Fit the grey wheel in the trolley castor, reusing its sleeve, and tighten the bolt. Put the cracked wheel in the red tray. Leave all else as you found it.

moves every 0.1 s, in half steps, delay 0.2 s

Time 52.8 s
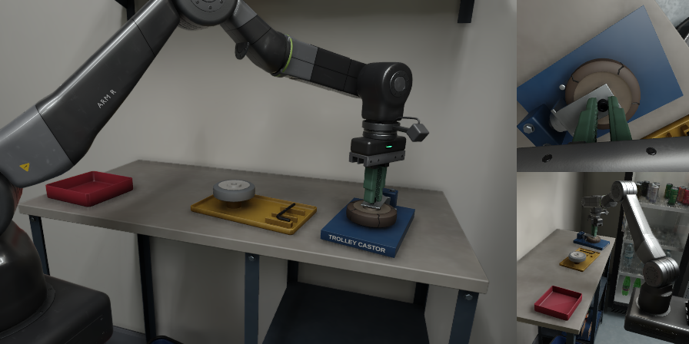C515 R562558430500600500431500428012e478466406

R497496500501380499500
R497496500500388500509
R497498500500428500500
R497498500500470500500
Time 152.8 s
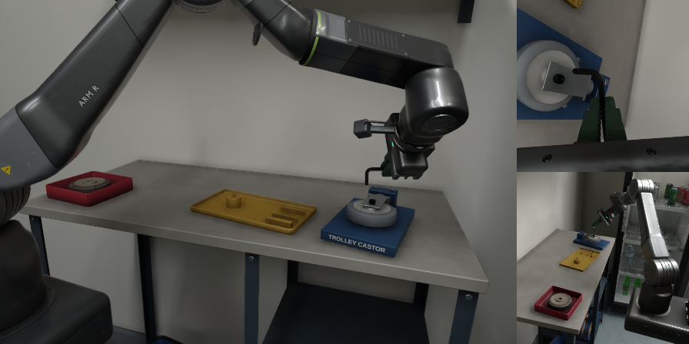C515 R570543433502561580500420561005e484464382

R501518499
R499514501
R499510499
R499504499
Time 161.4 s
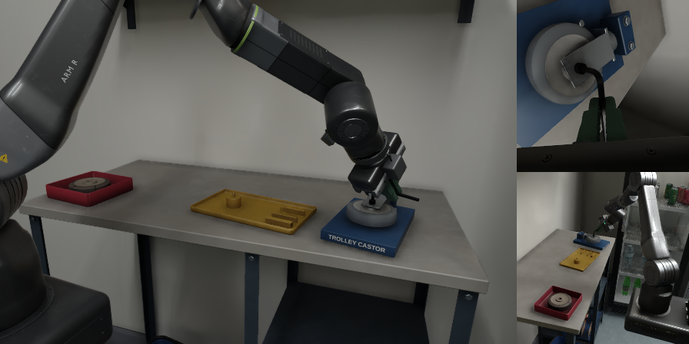C515 R570552423556568548550426545006e467450387

R497498500517500483500
R497498500517500483500
R499498501516500482500
R499498501515500483500
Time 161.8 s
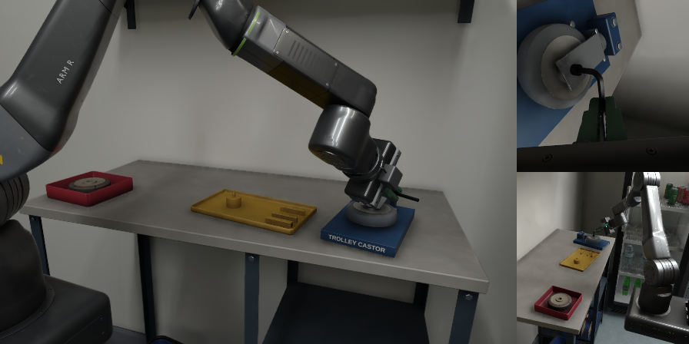C515 R570552423564553555541415534006e469450382

R497498500513500488500
R497498500509500492500
hold
R499498501
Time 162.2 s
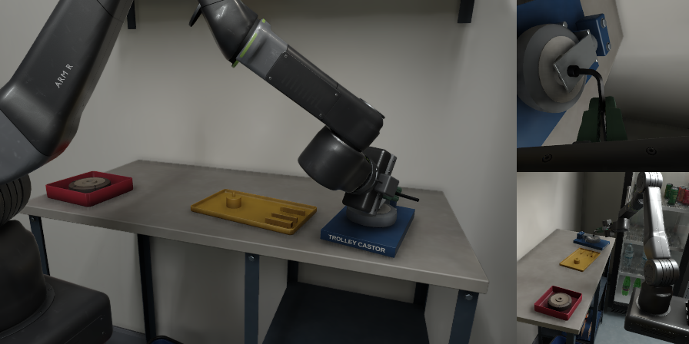C515 R570552423569541559532409526006e472452378

hold
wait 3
R499500501
R499500501501500499500
hold
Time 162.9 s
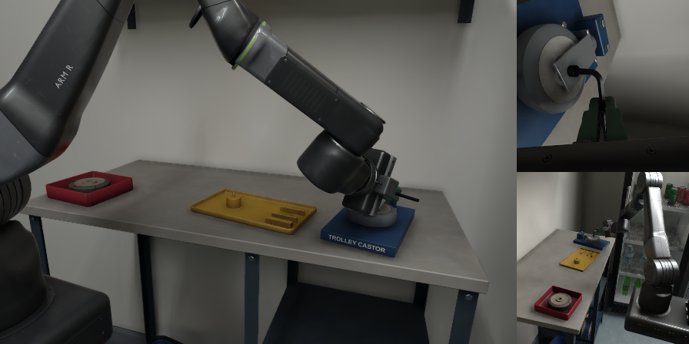C515 R570552423569541559532409526006e472452378

hold
R499498501497500500490
R500498503496498501500
R500496503496496504500
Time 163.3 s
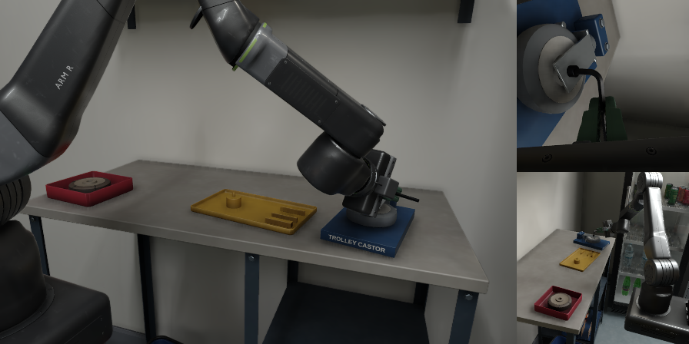C515 R570552423569541559532409526006e473452378

R499492501496496504500
R497486500
R497480500
R499480501
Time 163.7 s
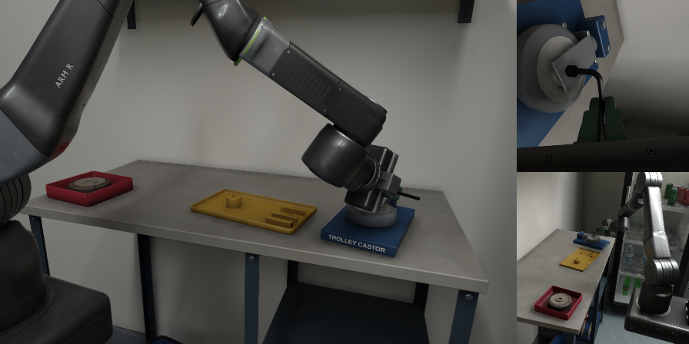C515 R571551424567544560533410530005e471451379

R500484500
R499492499
hold
R497498500
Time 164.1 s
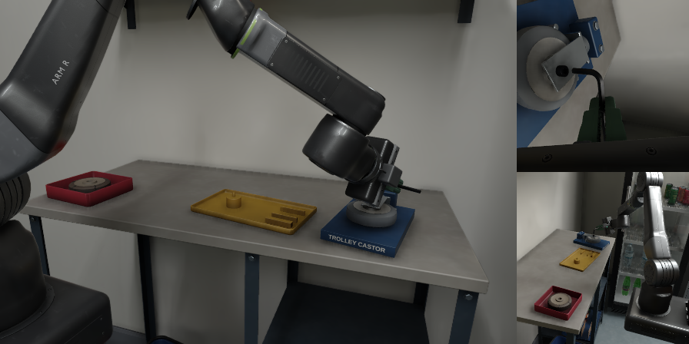C515 R571548424567544560533410529005e469450379

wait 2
R497492500
R497484500
R493478501497498500500
R489474505494494500500
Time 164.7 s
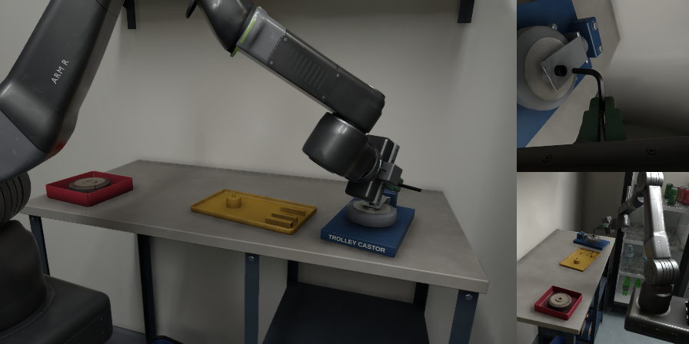C515 R571546424567544560533410529005e468449379

R479476509486486500500
R469482513476478498500
R457494519468470495500
R447508523462464495500
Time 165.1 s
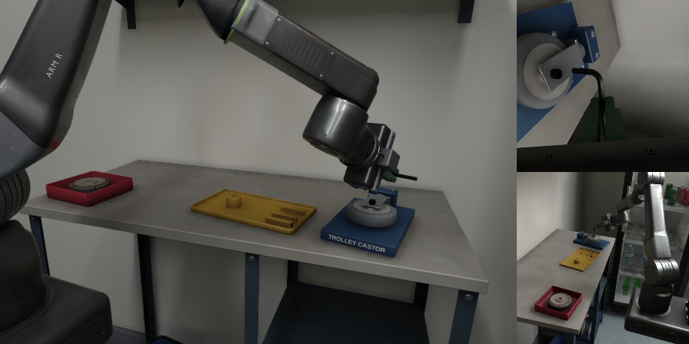C515 R567542426561550561529414542005e463446380

R443518524458460496500
R440522524455458496500
R439522523452456496500
R440520521451456495500
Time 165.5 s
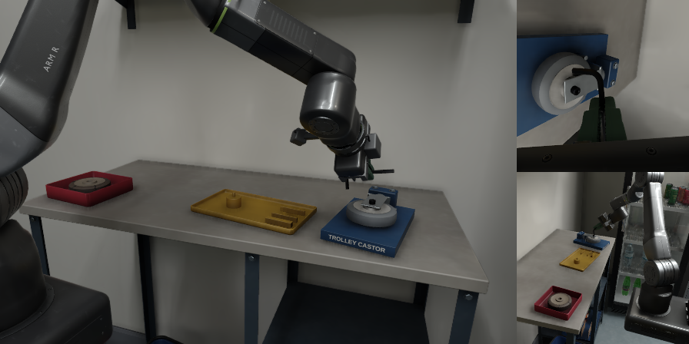C515 R555545431545567559509431572005e458443385

R442520520452456493500
R443522518452456493500
R444522517452458493500
R446518516452458493500
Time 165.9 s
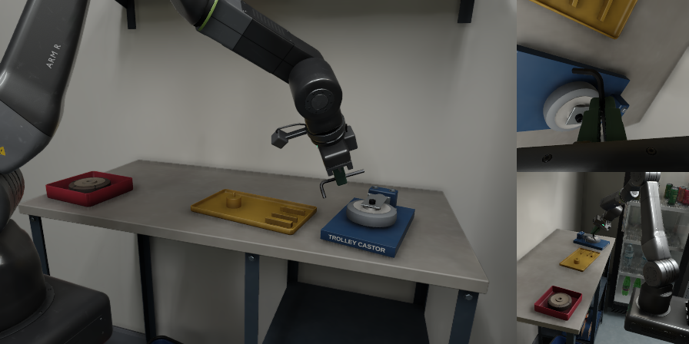C515 R543550435531584544479461590005e453442392

R447516514452458493500
R450516514452458490500
R450516514452456490500
R453514514454456489500
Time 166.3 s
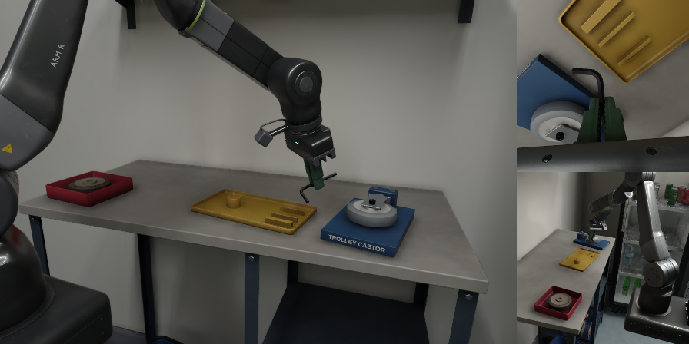C515 R532554439526594521450495586005e448442399

R454514513454458489500
R457516513456460489500
R464522512462466489500
R472526508472472491500
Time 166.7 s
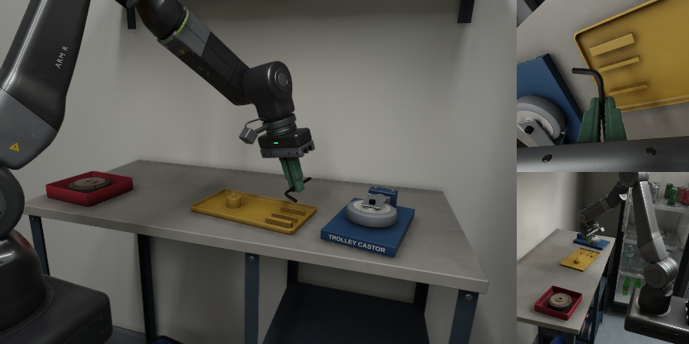C515 R522558442531595496426526562005e444443407

R480526505480478494500
R486524502487486495500
R492522500493494498500
R496516498
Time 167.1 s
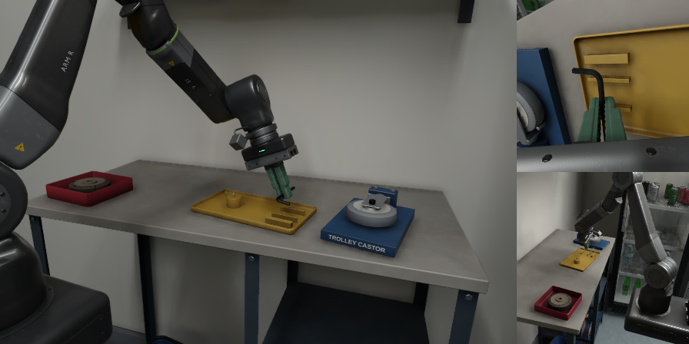C515 R518564443537592486419539544005e443445413

hold
R499500499
hold
hold
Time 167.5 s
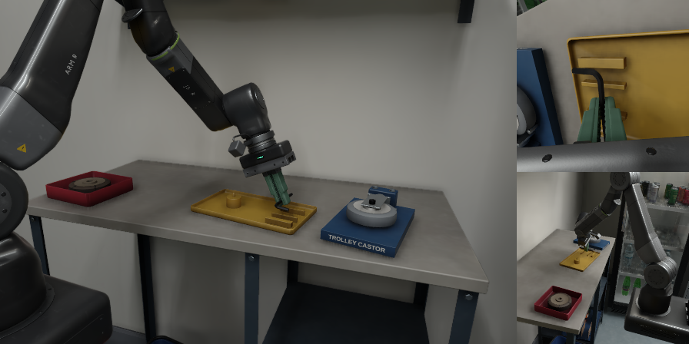C515 R518566443537592486419540543005e444446414

R499504499
R499508499
R499514499499500499500
R499516499
R499516499
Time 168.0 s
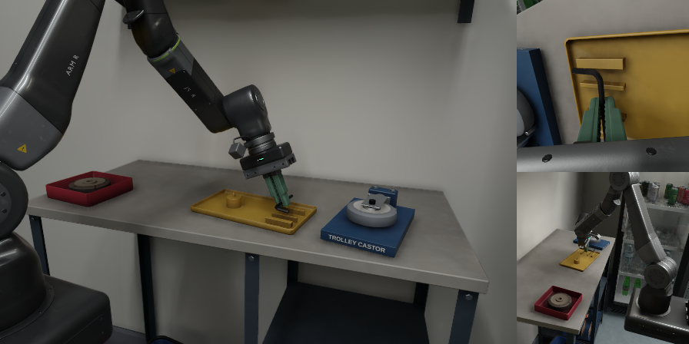C515 R518568443538592485419540543005e445447415

R499512499
R499508499
R499504499501500499510
R499500499501500499508
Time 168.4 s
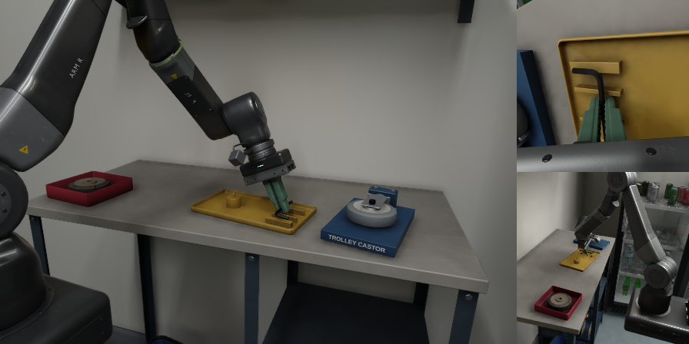C515 R518571443538591485419540543005e447449417

R496498498
hold
hold
hold
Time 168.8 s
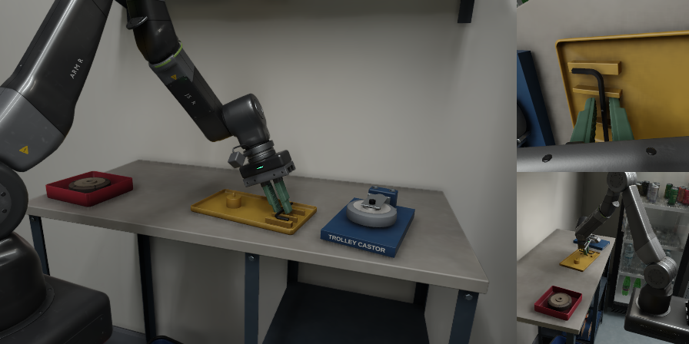C515 R518571443538591486419541543013e447448417

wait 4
R499498496
hold
hold
hold
R497496500
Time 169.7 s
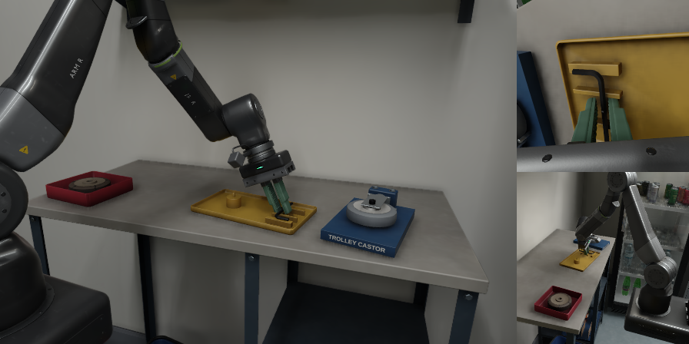C515 R518571443538591486419541543013e447448416

R494490500
R493476501
R493462501
R493444501501500499500
R493428501504500496540
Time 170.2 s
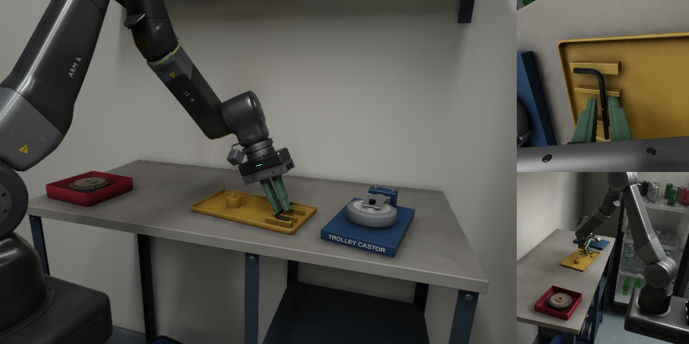C515 R517568443538591486419541543013e444446414

R494412503509500492540
R497406503510500490540
R500416503510500490540
R501432501509500492540
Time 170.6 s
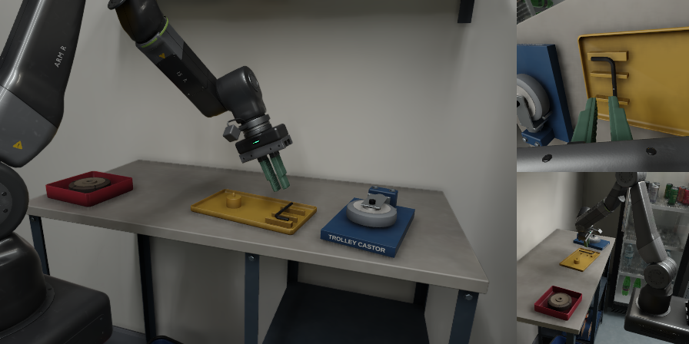C515 R516552444542590490421542544013e435439405

R500452500507500493537
R500468500504500496500
R499484499
hold
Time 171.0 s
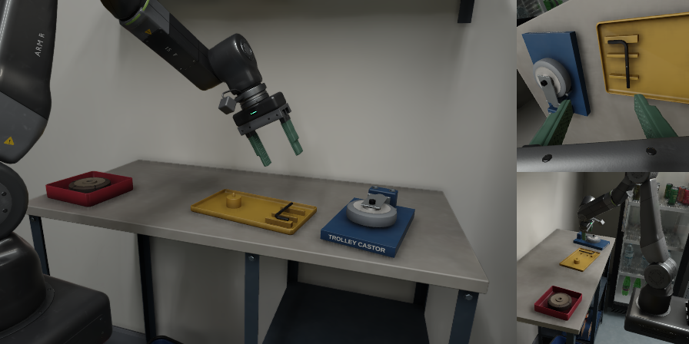C515 R516539445547588495423543547080e430435399

R499500499
hold
hold
hold
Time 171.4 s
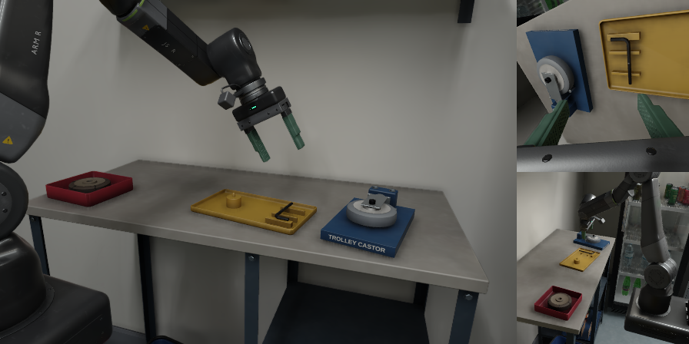C515 R516538445547588495423543547080e430435399

hold
hold
hold
hold
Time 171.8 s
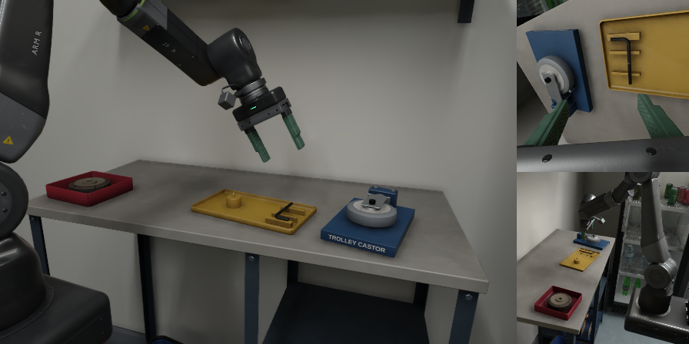C515 R516538445547588495423543547080e430435399

hold
hold
hold
hold
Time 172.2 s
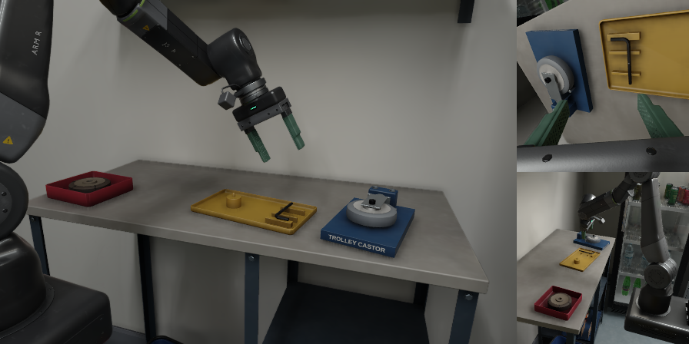C515 R516538445547588495423543547080e430435399

done
